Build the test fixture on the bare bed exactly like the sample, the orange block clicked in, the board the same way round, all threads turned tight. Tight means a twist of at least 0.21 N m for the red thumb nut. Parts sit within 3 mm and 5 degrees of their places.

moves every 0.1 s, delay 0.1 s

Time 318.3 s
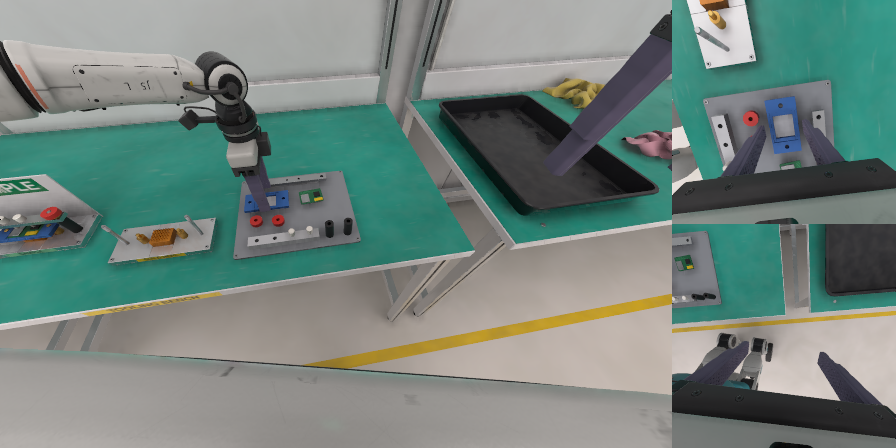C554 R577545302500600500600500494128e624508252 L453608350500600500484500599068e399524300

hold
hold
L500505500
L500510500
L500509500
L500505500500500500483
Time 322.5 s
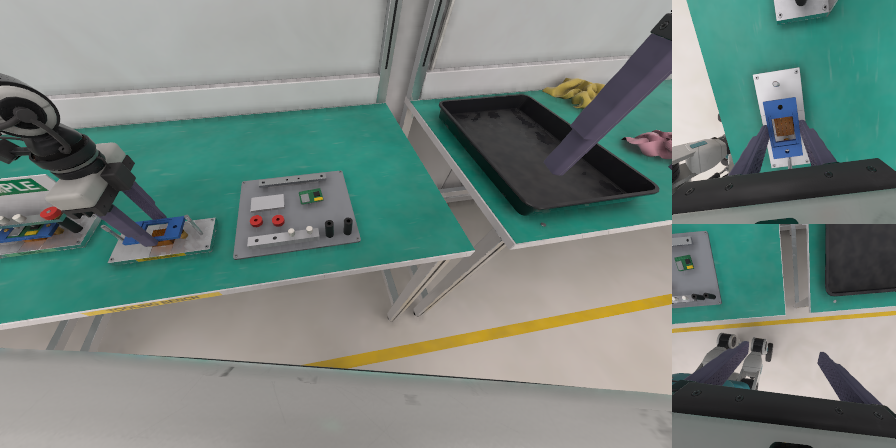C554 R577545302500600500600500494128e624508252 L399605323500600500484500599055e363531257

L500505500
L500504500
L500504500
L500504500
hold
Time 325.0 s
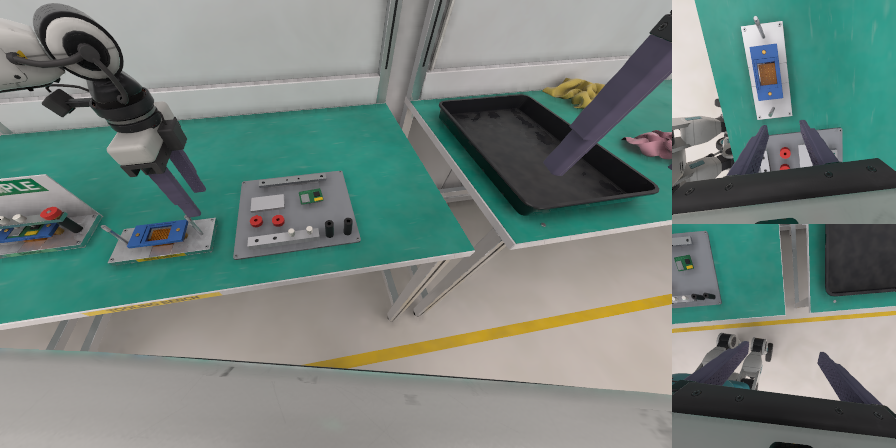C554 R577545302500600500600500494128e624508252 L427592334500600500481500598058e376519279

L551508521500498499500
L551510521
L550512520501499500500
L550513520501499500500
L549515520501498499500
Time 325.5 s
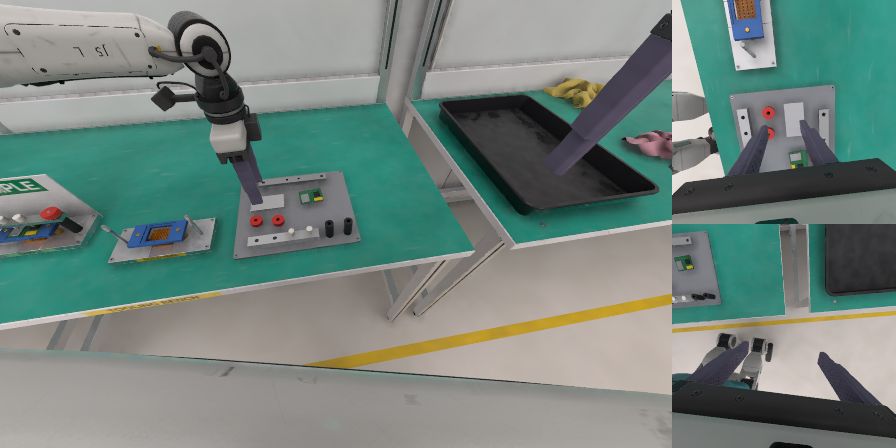C554 R577545302500600500600500494128e624508252 L455596345500600499479501598058e398517298

L547517520
L540518517501499500500
L532518514501499500500
L519516509
L509512505e510505503
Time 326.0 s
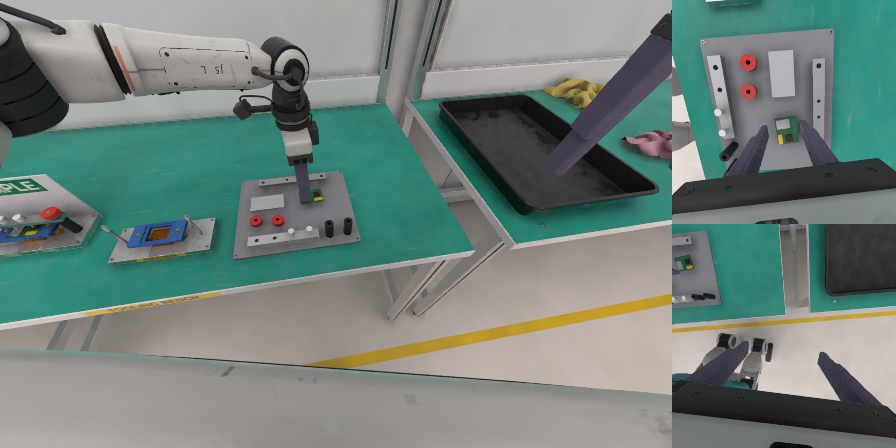C554 R577545302500600500600500494128e624508252 L479605354500600499476500597058e421524309

L502507502e504500501
hold
L500500500
hold
hold
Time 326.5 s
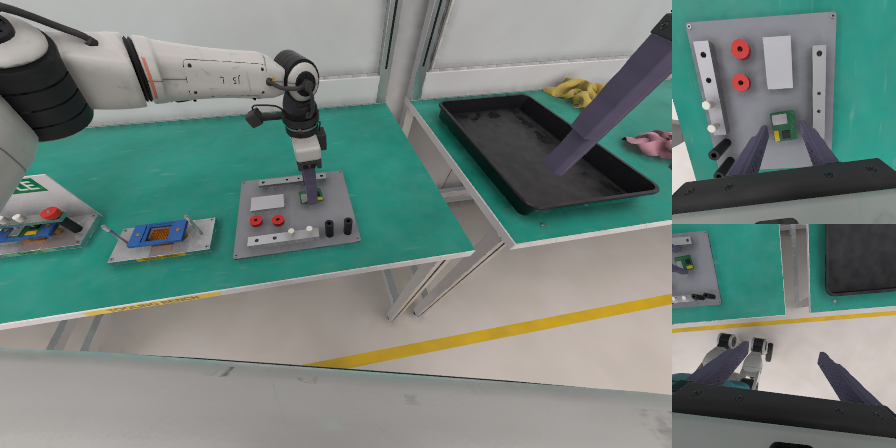C554 R577545302500600500600500494128e624508252 L481609355500600500476500597058e424525309

L500502500
L500505500
L500506500
L500505501500500500484
hold
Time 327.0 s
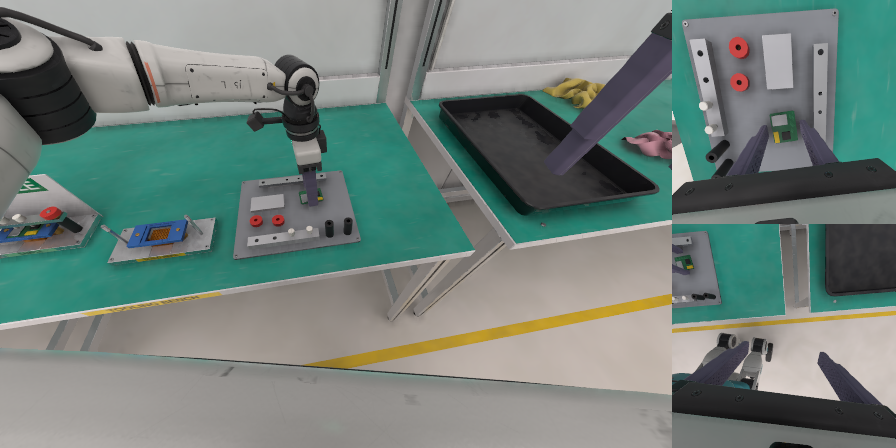C554 R577545302500600500600500494128e624508252 L481611355500600500476500597058e424526310

L500502500
hold
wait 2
L500501499500500500495
hold
hold
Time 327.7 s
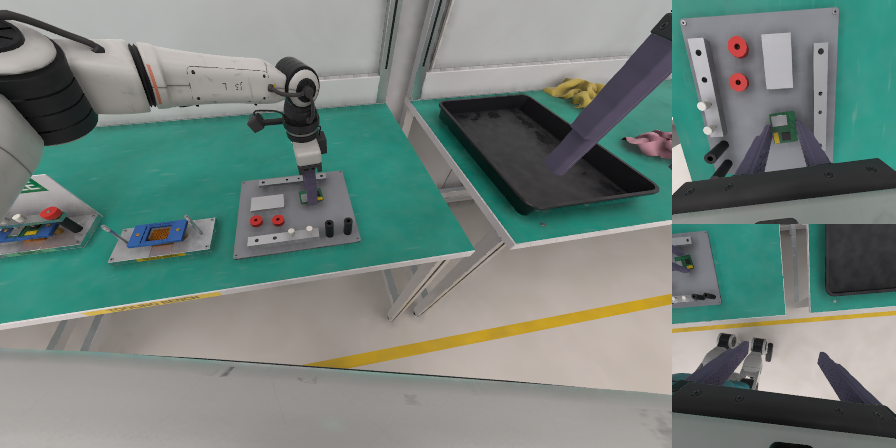C554 R577545302500600500600500494128e624508252 L481611355500600500476500597045e424526310

hold
L500500500500500500513
L500499500
L500496500
L500493501
L500493501
L500495500
L500497500
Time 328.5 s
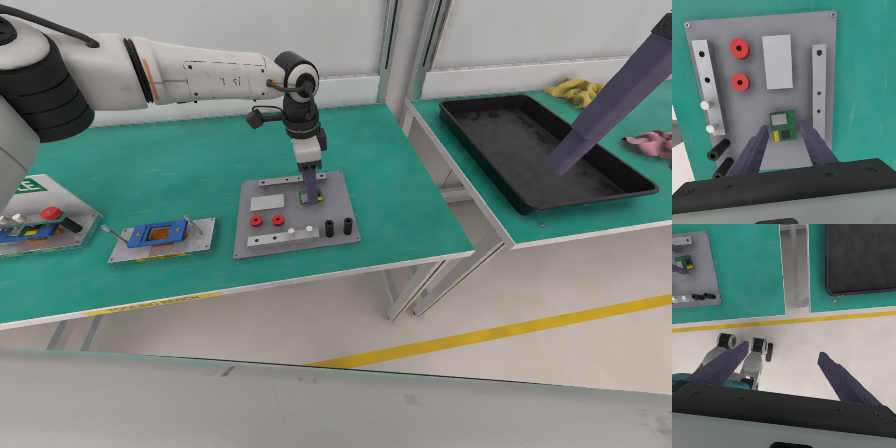C554 R577545302500600500600500494128e624508252 L481609356500600500476500597058e424525309

hold
hold
hold
L500504500
L500507500
L499507500
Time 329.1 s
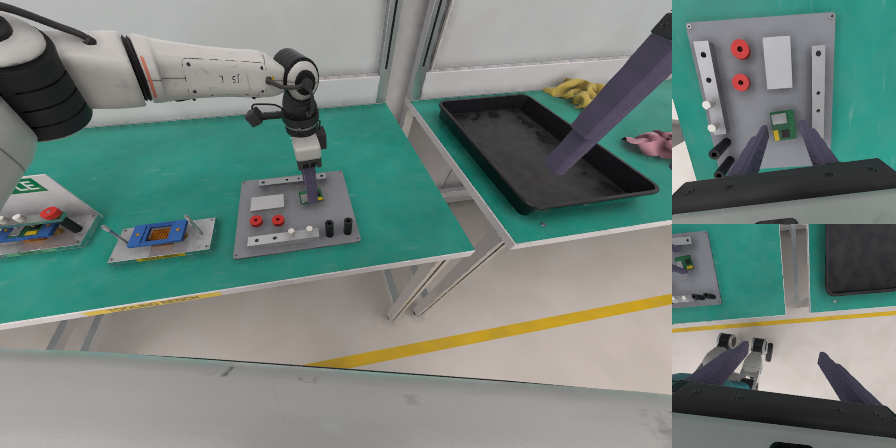C554 R577545302500600500600500494128e624508252 L481609355500600500476500597058e424525309

L499505500500500500484
L500503500
L500502500
hold
hold
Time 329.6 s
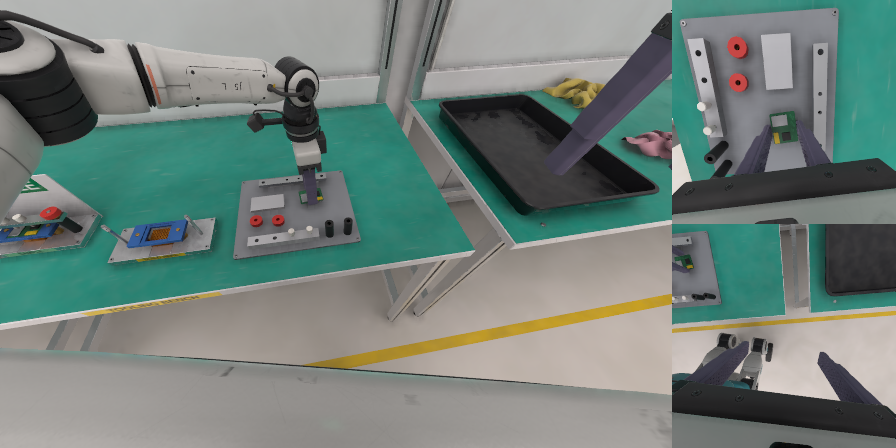C554 R577545302500600500600500494128e624508252 L481611356500600500476500597045e424526310

hold
L500501499500500500495
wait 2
L500501500
L500501500500500500513
L500500500
L500498500
L500494500
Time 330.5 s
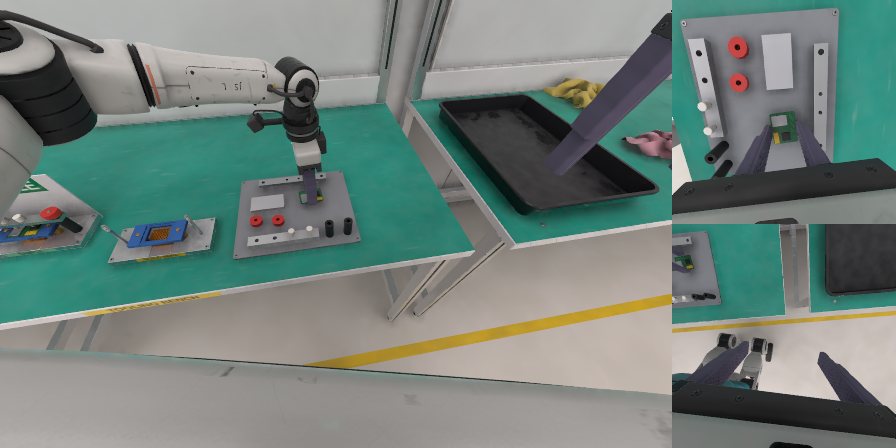C554 R577545302500600500600500494128e624508252 L481611355500600500476500597049e424526310

L500493501
L500494501
L500496500
hold
L500499500
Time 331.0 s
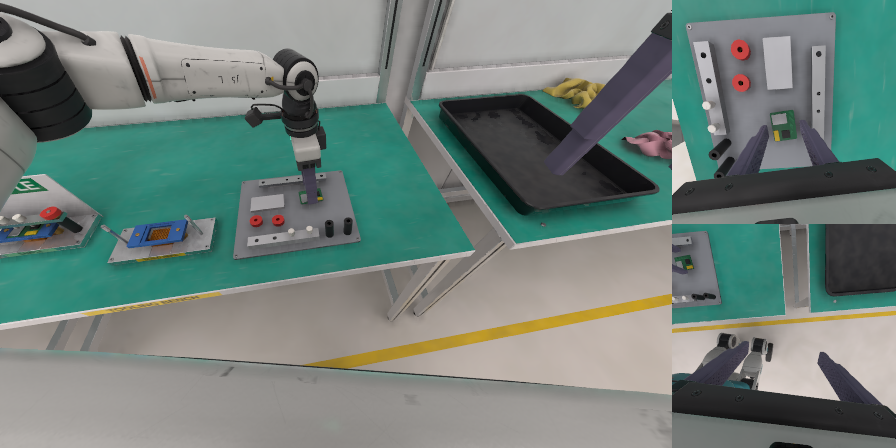C554 R577545302500600500600500494128e624508252 L481608355500600500476500597058e423525309

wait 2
L500504500
L500507500
L500507500
L500505500500500500484
L500503500
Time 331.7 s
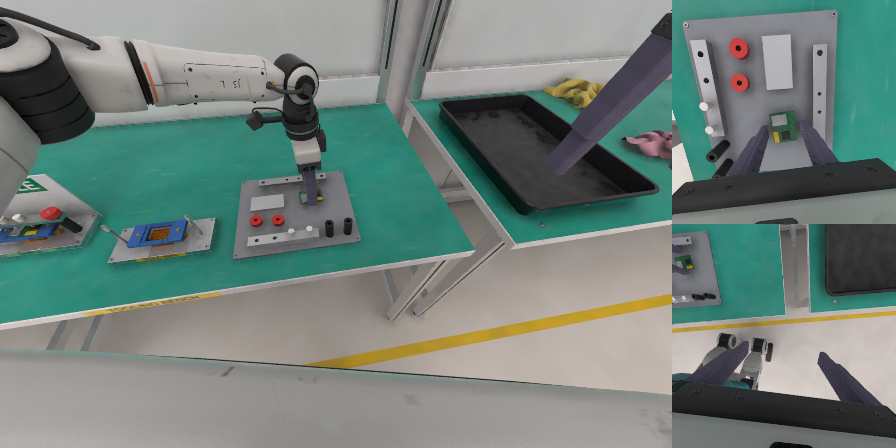C554 R577545302500600500600500494128e624508252 L481610355500600501476500597058e424526310

L500502500
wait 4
L500500500500500500495
hold
hold
L495493498
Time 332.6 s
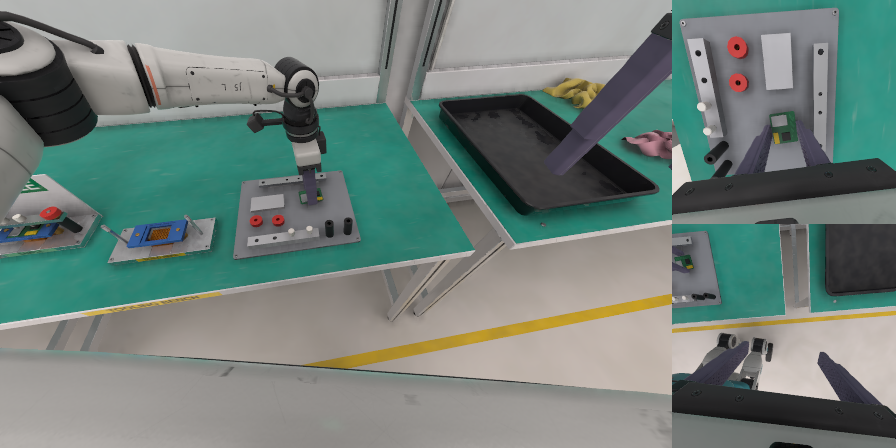C554 R577545302500600500600500494128e624508252 L481611355500600501476500597045e424526310

L488485495
L476478490
L464477485499501500500
L455477482
L452479480499501500500
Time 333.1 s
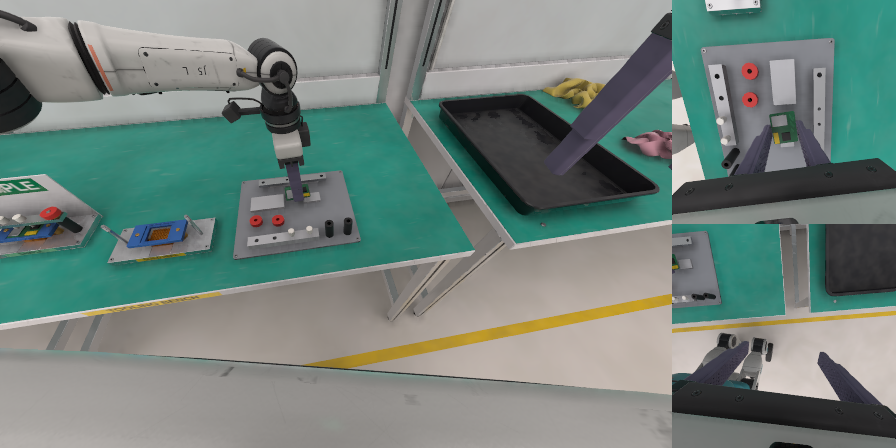C554 R577545302500600500600500494128e624508252 L471603351500600501476499597045e412521306

L451481480499502500500e457489474
L450483480
L449486479499501501500
L449488479500501501500
L449489479499502501500
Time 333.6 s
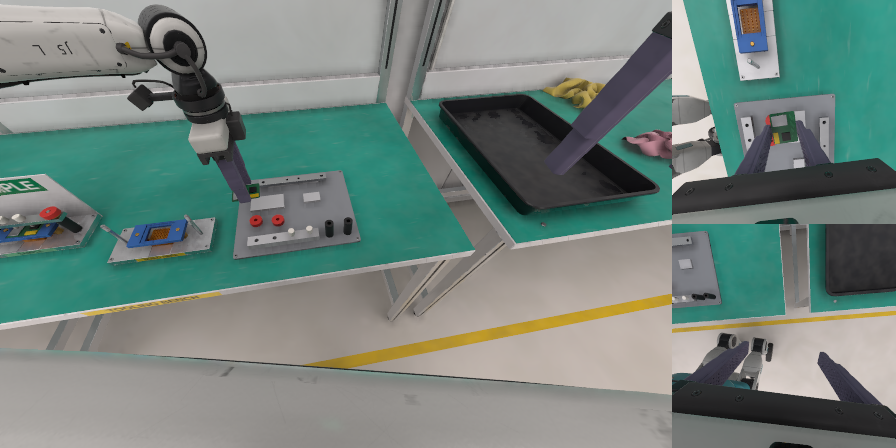C554 R577545302500600500600500494128e624508252 L444593341501600501479499598045e388517291

L448491479
L448495480499501501500e469509461
L448500479500501500500e473512461
L449507479500501500500
L453515481499501501500
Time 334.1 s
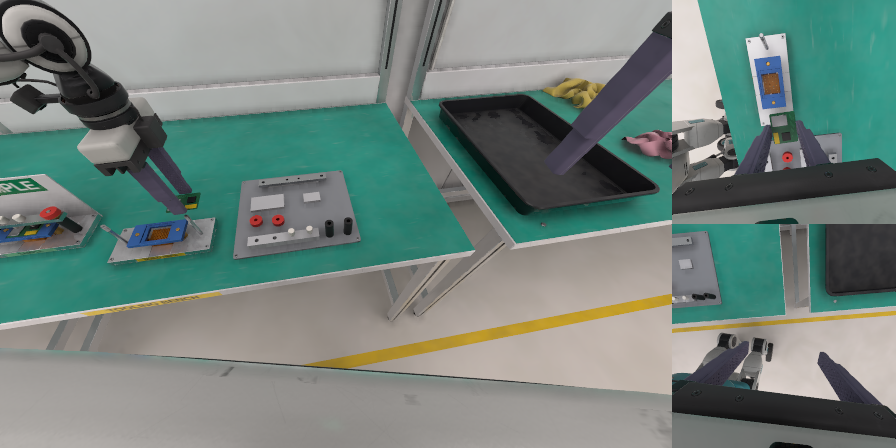C554 R577545302500600500600500494128e624508252 L416589329501600501481499598045e369522270

L465523486499502501500
L477528491
L489525496
L497517499
L500508500
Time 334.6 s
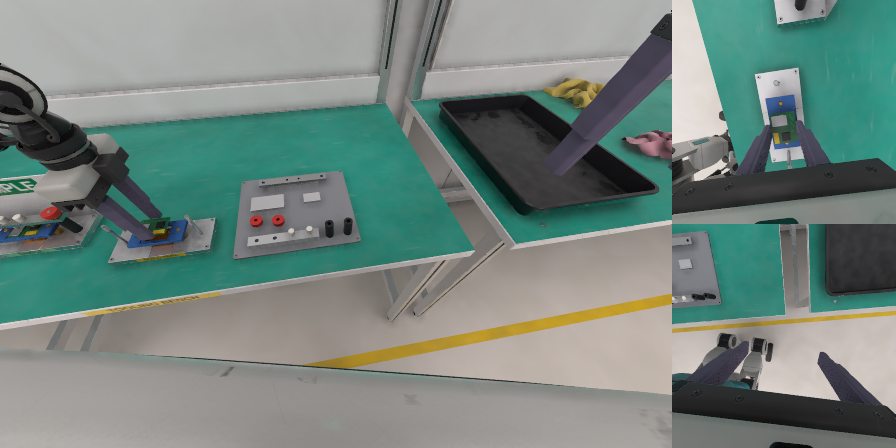C554 R577545302500600500600500494128e624508252 L400601323501600500484500599045e363530257

hold
L500500500
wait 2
L500501500
L500502500
L500503500
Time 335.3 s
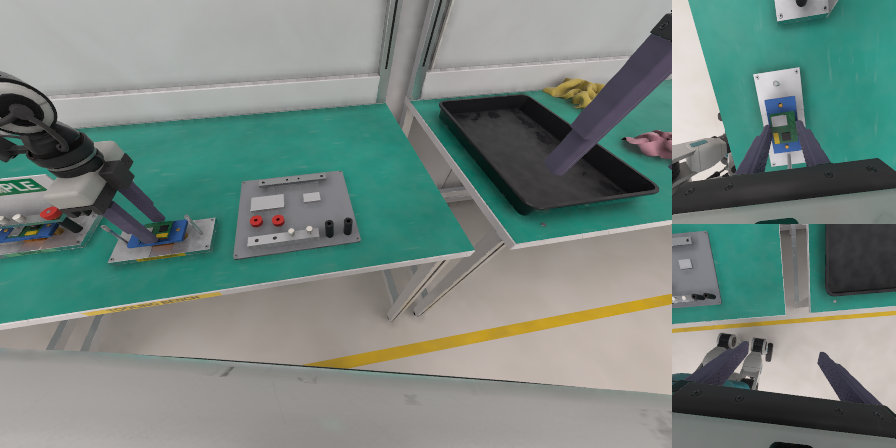C554 R577545302500600500600500494128e624508252 L400604323500600500484500599045e363531257

L500503500
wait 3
L500500500500500500510
L500500500500500500507
hold
hold
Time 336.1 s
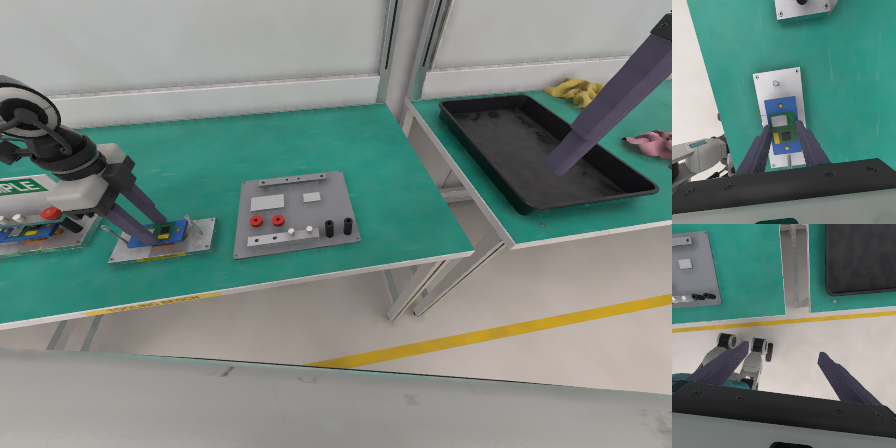C554 R577545302500600500600500494128e624508252 L400605323501600500484500599045e363531257

hold
hold
L501495500
L502488500
L510480501
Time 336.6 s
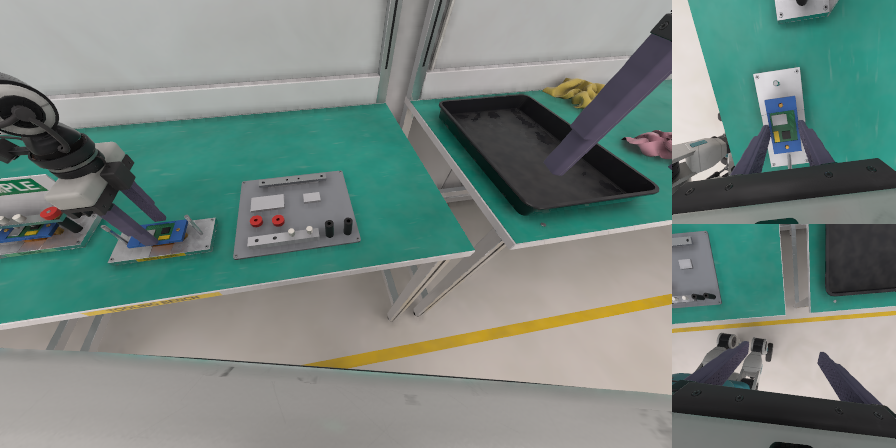C554 R577545302500600500600500494128e624508252 L400603323500600500484500599052e363531257

L523475501
L536476502500501500480e509483519
L546481502e513479525
L550487502500500500500
L551493502
